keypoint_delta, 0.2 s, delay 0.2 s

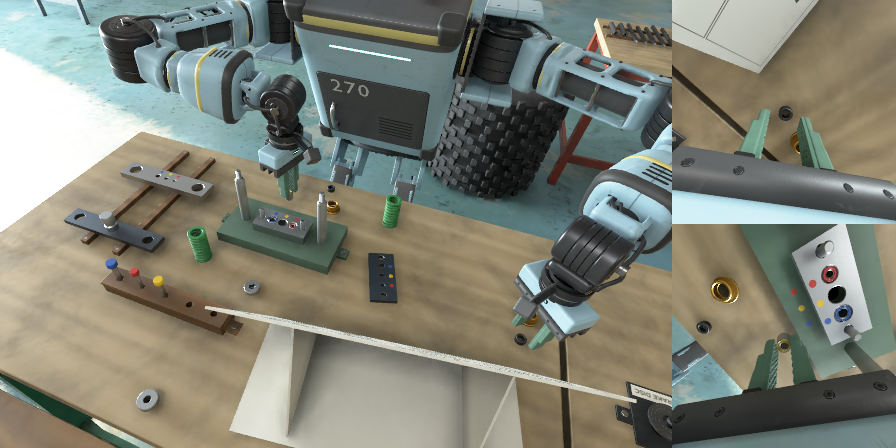R -83 547 649, 0 100 0, -58 0 -81, 17. L 347 578 332, 0 100 0, -30 0 95, 35. Base. Camera 617, 3 71 71, 100 -4 0

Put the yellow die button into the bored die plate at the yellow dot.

R494483426496500495504500507 L500501500 B500500500
